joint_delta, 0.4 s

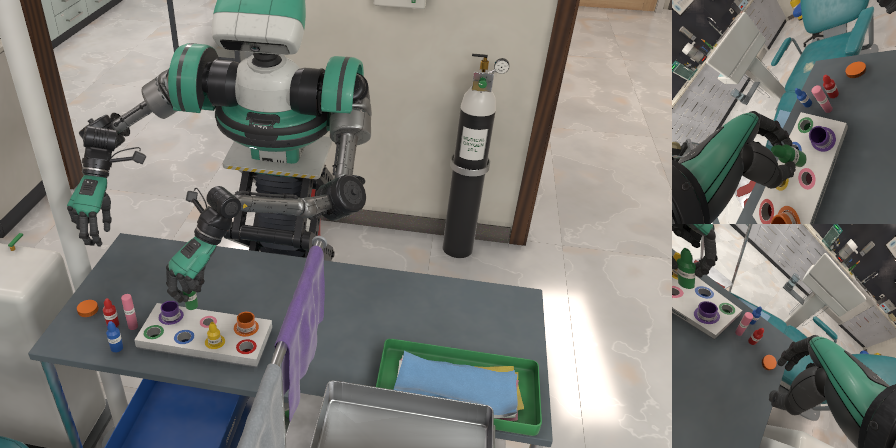R joints 29 55 -11 122 46 -88 32, 492 -287 160, 0 0 -100, 100 0 0, 40, tips 15 19 125, 24 74 125, 6 75 125, -10 40 66, -21 39 59. L joints 61 9 -45 79 39 -77 8, 600 -31 123, 0 1 -100, -81 59 1, 20, tips 14 -28 124, 24 -64 125, 6 -63 125, -10 -43 56, -22 -42 51. Torso joints 258. Base. Camera 1620 497 1115, -79 -16 -59, -20 98 1

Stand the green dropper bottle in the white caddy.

R500500500500501500500499t500500500i500501500m500500500r500501500l500500500 L555409490324534573394485t501486496i499505498m500507497r500501500l501501501 B500500500
